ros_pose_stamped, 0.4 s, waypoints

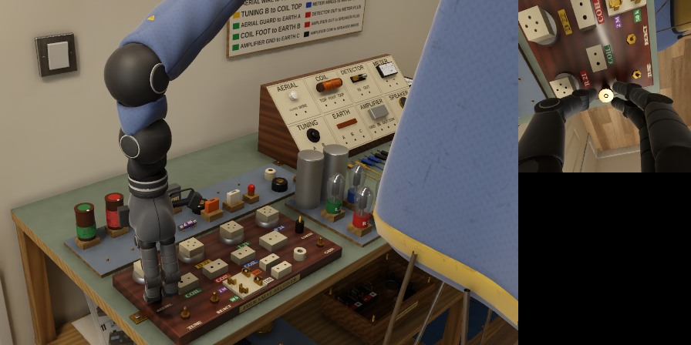R 519 239 65, 0 -2 -100, -95 32 -1, 24, tips 0 -24 176, 15 23 178, -15 23 178. Base. Camera -166 665 670, 65 -62 -44, -68 -73 4
pose: {position: {x: 0.5192, y: 0.2387, z: 0.0650}, orientation: {x: 0.583, y: -0.813, z: 0.007, w: 0.004}}
gripper: {position: 0.0241}
thumb: {thumb_x: 0.0000, thumb_y: -0.0239, thumb_z: 0.1765}
index: {index_x: 0.0152, index_y: 0.0225, index_z: 0.1782}
middle: {middle_x: -0.0152, middle_y: 0.0228, middle_z: 0.1775}
base: {forward: 0.0000, left: 0.0000, turn_left: 0.000}

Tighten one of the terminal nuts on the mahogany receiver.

pose: {position: {x: 0.5188, y: 0.2424, z: 0.0650}, orientation: {x: 0.859, y: -0.513, z: 0.004, w: 0.005}}
gripper: {position: 0.0236}
thumb: {thumb_x: 0.0000, thumb_y: -0.0232, thumb_z: 0.1764}
index: {index_x: 0.0152, index_y: 0.0220, index_z: 0.1781}
middle: {middle_x: -0.0152, middle_y: 0.0227, middle_z: 0.1776}
